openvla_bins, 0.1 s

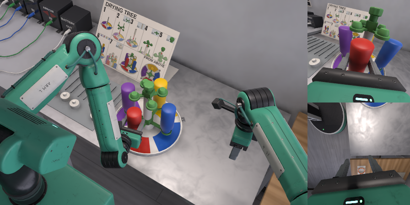R 247 132 944, -3 63 77, 39 -71 59, 60. L -74 70 1215, 28 -55 79, 95 25 -16, 55. Base. Camera 1141, 4 -62 -78

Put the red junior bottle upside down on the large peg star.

128 128 128 128 128 128 140 128 129 129 128 128 128 104 128 128 128
